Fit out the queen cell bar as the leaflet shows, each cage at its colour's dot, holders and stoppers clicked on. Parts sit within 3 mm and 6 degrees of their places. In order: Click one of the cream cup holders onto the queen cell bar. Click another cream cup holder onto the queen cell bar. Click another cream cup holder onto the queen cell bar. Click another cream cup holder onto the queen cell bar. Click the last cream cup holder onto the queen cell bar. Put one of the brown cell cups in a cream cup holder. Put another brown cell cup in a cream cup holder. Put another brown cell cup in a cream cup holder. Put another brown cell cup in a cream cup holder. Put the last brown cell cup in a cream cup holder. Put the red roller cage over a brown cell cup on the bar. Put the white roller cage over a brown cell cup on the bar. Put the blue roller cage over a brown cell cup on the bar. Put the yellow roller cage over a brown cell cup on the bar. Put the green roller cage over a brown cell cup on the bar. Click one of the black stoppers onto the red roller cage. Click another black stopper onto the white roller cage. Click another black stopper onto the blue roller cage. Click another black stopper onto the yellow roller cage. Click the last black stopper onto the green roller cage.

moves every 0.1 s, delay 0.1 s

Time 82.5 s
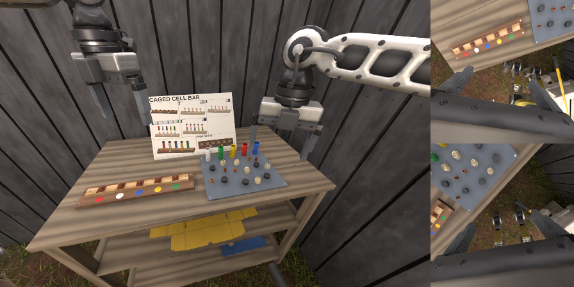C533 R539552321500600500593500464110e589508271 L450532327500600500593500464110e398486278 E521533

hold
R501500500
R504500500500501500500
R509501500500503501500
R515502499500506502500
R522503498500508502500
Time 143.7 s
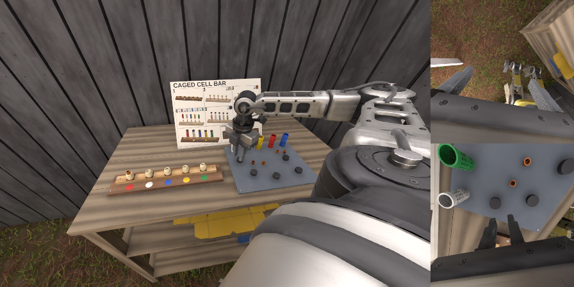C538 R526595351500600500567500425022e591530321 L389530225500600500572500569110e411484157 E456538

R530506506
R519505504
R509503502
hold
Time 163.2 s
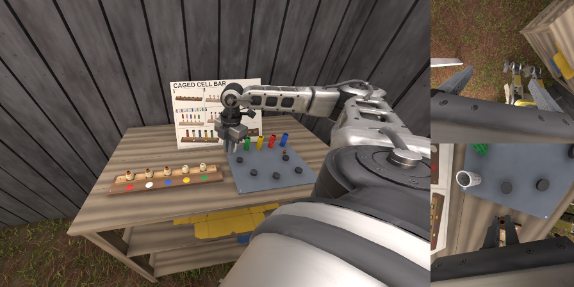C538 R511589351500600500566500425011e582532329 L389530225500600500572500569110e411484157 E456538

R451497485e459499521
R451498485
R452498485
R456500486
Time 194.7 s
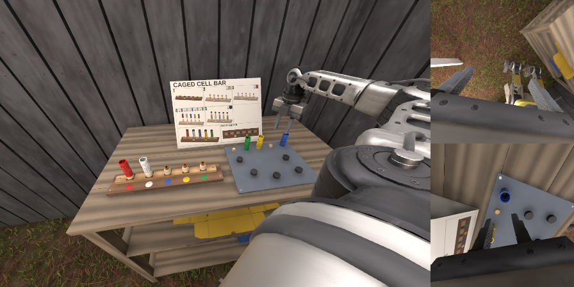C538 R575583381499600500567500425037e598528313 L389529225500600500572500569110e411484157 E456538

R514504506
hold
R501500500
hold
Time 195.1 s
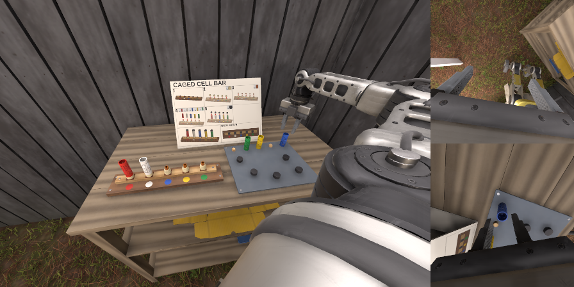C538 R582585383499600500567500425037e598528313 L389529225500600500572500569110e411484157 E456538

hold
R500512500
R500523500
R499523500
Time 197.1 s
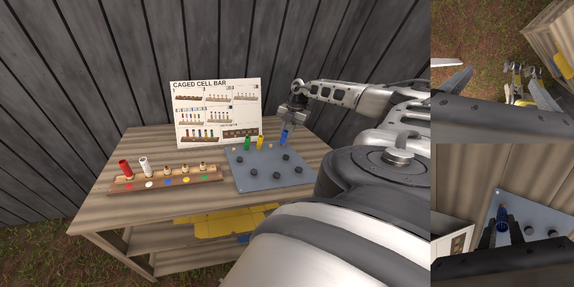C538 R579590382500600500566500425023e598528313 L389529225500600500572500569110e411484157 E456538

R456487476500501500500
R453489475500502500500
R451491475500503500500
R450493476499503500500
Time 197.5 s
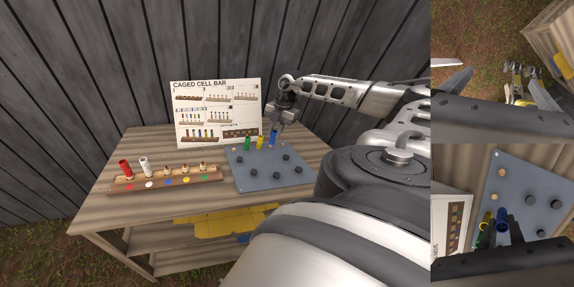C538 R560585372500600501565500424023e600527311 L389529225500600500572500569110e411484157 E456538

R450494477499503500500
R449494478499503501500
R449494478500503501500
R449494479500503500500
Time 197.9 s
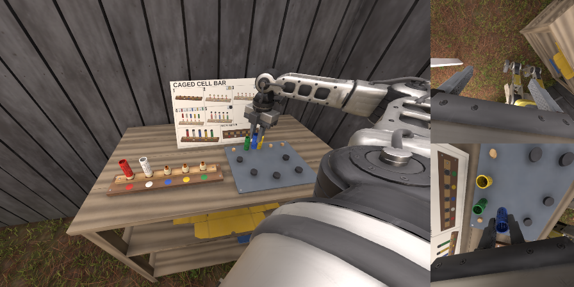C538 R538582362500600500562500421023e596528316 L389529225500600500572500569110e411484157 E456538

R448495480500503500500
R448496481500503500500
R448496482499503501500e465504526 Le500500500
R448496482499503501500
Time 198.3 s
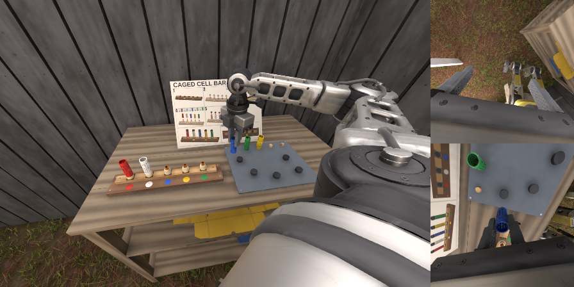C538 R516580353501600500558500419023e585531327 L389529225500600500572500569110e411484157 E456538

R447496483500503500500
R447498483500503500500
R447498485500503501500
R447498485500503501500
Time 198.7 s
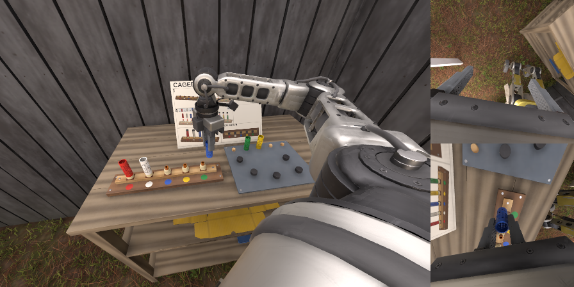C538 R493578346500600500554500416023e566533338 L389529225500600500572500569110e411484157 E456538

R446499486500503500500
R447500487500503500500
R452501488500503500500
R458502490500503501500
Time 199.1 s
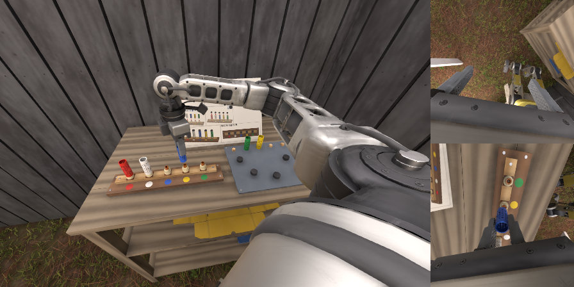C538 R470578340501600500550499414023e543534342 L389529225500600500572500569110e411484157 E456538

R469504492500502501500
R480504495500502501500
R491503498
R497501499500501500500
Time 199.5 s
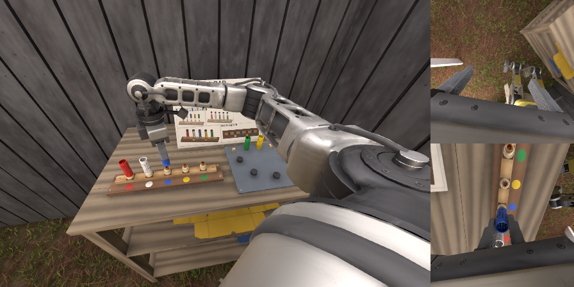C538 R458579337500600500547500412023e529535342 L389529225500600500572500569110e411484157 E456538

hold
hold
R500505500
R500511500
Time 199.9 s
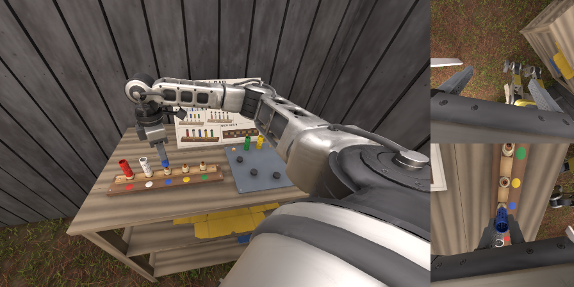C538 R457580337500600500547500412023e528535342 L389529225500600500572500569110e411484157 E456538

R500513500
R500510500
R500508500501497500500
R500506500501493500500
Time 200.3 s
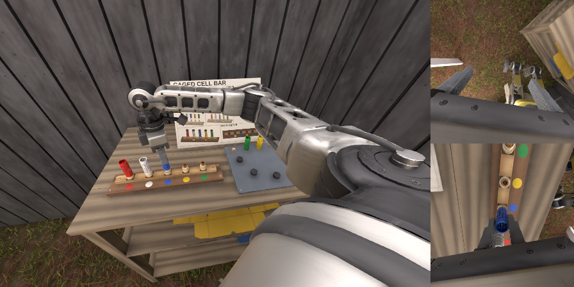C538 R457585337500600500547500412023e529537342 L389529225500600500572500569110e411484157 E456538

R500505500500490500500
R500505500500489500500
R500504500500488500500
R500503500500489500500e499498500
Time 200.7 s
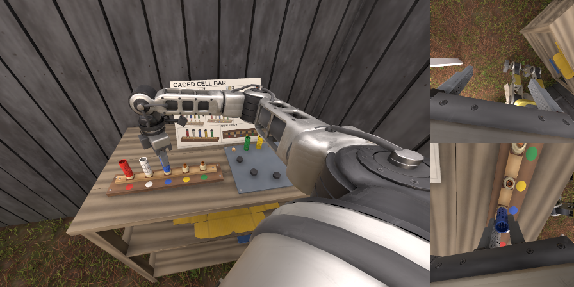C538 R457587337500600500560500420023e529538342 L389529225500600500572500569110e411484157 E456538

R500501500500493500500
R500501501
hold
hold
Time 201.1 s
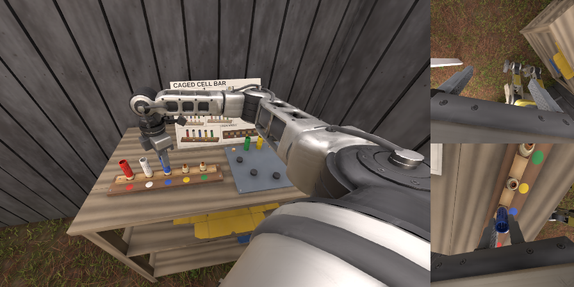C538 R457588337500600500567500426023e529538342 L389529225500600500572500569110e411484157 E456538

R500501500500500500514
hold
hold
hold
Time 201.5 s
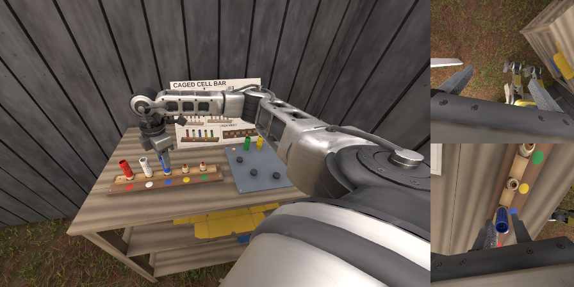C538 R457588337500600500567500426037e529538342 L389529225500600500572500569110e411484157 E456538

R500498500
R500488500
R501477500
R505469502
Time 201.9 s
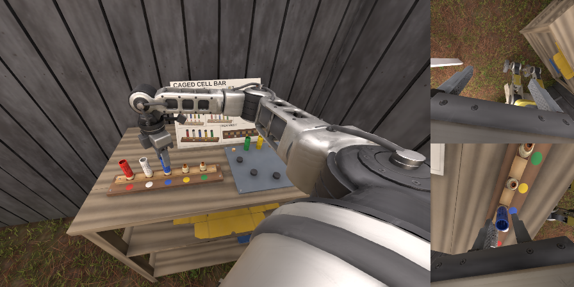C538 R457584337500600500567500426037e529537342 L389529225500600500572500569110e411484157 E456538

R512467506
R527477512
R540489518
R547498521
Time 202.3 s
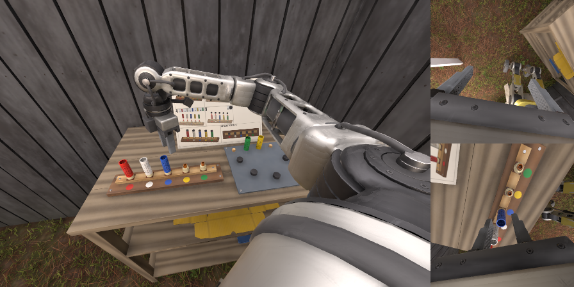C538 R466573341500600500567500426037e534532343 L389530225500600500572500569110e411484157 E456538

R547501521
R547503521
R547504521
R547505521
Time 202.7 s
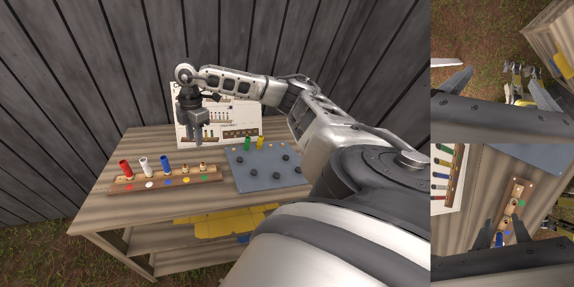C538 R486574350500600500567500426037e554532341 L389529225500600500572500569110e411484157 E456538

R547506521
R547506521
R547506521
R547507521
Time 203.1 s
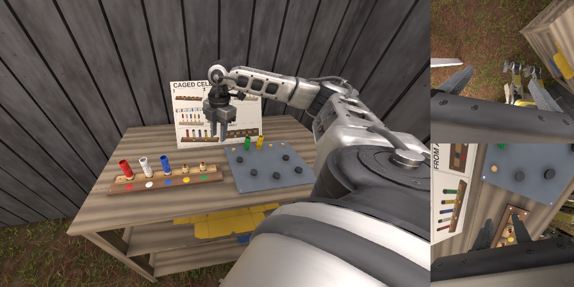C538 R507576359500600500567500426037e572532335 L389529225500600500572500569110e411484157 E456538

R546507521
R546508521
R546508521
R546509520
